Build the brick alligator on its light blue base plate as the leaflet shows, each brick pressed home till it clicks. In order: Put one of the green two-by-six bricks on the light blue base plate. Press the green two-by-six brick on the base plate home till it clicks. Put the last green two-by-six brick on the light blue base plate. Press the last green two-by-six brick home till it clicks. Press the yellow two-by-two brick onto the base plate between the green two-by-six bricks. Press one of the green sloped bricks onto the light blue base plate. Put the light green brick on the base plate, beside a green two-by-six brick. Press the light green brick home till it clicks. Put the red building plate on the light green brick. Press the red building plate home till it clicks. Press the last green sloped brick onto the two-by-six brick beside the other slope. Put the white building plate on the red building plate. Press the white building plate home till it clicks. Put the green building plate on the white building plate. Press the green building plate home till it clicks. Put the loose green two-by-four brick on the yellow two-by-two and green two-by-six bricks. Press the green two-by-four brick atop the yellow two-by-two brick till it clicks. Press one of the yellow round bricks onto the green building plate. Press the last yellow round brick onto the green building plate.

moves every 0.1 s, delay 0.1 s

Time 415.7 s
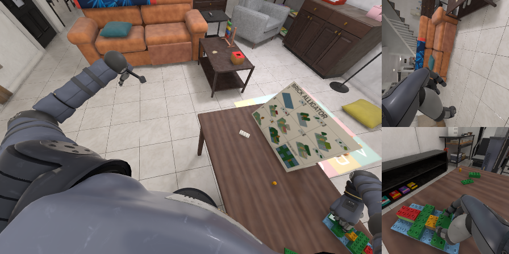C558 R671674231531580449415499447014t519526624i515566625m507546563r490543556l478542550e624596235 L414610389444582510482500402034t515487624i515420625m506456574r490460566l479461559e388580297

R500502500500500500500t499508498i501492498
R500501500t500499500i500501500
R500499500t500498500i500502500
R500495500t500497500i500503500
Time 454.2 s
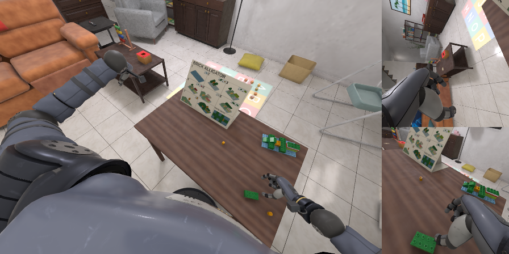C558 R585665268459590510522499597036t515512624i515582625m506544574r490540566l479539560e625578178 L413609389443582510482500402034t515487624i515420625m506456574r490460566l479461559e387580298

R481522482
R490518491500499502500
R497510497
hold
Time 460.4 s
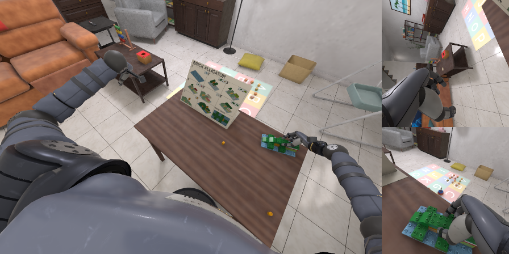C558 R637670331456588516533499594014t515526624i515566625m506545563r490543556l478542551e620600233 L413609389443582510482500402034t515487624i515420625m506456574r490460566l479461559e387580297

R501505499
R501506500
R501507501
R500504500
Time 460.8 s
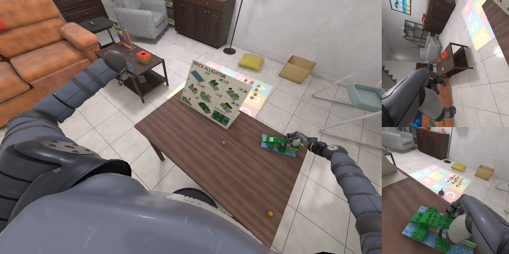C558 R638671331456588516533499594014t515526624i515566625m506545563r490543556l478542551e620601234 L413609389444582510482500402034t515487624i515420625m506456574r490460566l479461559e387580298

R500502498
R499502497
hold
hold
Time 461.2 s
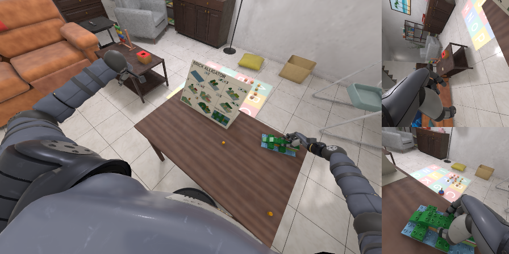C558 R638672331456588517533499594014t515526624i515566625m506545563r490543556l478542551e619601234 L413609389443582510482500402034t515487624i515420625m506456574r490460566l479461559e387580298

hold
R500501499t501516496i503484496
R500500500t500501500i500499500
Rt500498500i500501500
Rt500498500i500502500
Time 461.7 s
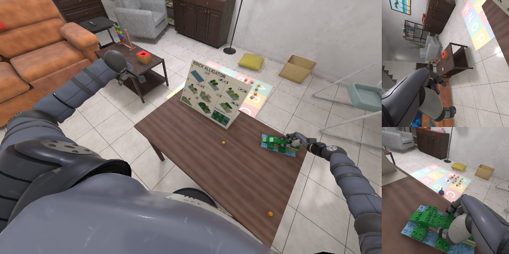C558 R638672330456588516534499594015t515526624i515567625m506545563r490543556l478542551e619601234 L413609389443582510482500402034t515487624i515420625m506456574r490460566l479461559e387580298

Rt500497500i500503500
R500498500t500492500i500508500m500499503r500499502l500499501
R500491500t500487500i500514500m500500506r500496504l501497503
R500485500500500499500i500511500m500500506r500499505l500499504
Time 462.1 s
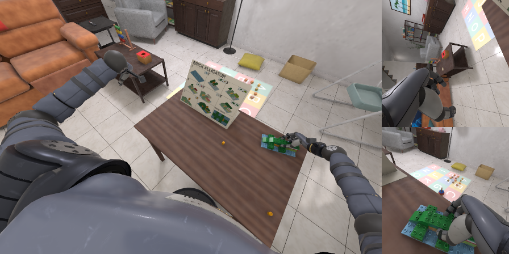C558 R637672330456588516533499594021t515521624i515572625m506544563r490543556l478542551e619601234 L413609389443582510482500402034t515487624i515420625m506456574r490460566l479461559e387580297

R500486504501501495500t500494500i500506500m500500506r500499503l500499503
R501491507501501491500m500500505r500500506l501499506e508490496
R501494509501501489500m500499504
R502494509501501489500m500500503r500500504
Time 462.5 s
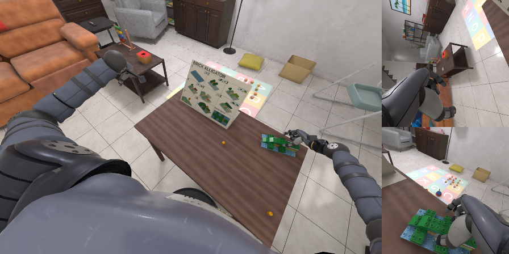C558 R638667332465592517534495594037t515511624i515582625m506544572r490540563l479539557e623597231 L413609389443582510482500402034t515487624i515420625m506456574r490460566l479461559e387580298

R501496509501500489500r500500502
R501498509501501488500
R501499509501501489500
R501499509501501490500
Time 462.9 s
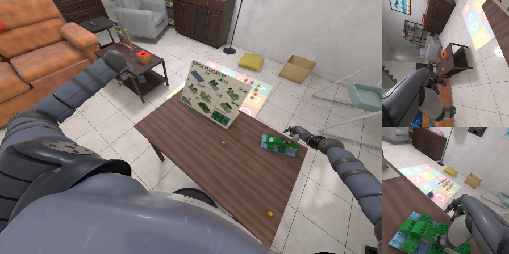C558 R639665337481596519534488593037t515511624i515582625m506544574r490540566l479539559e624595232 L413609389443582510482500402034t515487624i515420625m506456574r490460566l479461559e387580297

R500500506501500493500
hold
R500500499
hold
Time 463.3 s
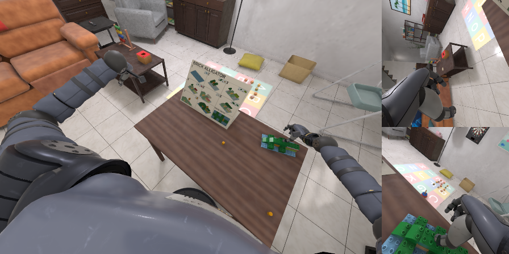C558 R640665339489597520533484593037t515511624i515582625m506544574r490540566l479539559e624595232 L413609389443582510482500402034t515487624i515420625m506456574r490460566l479461559e387580297

hold
R500503500
R500506500
R500508500
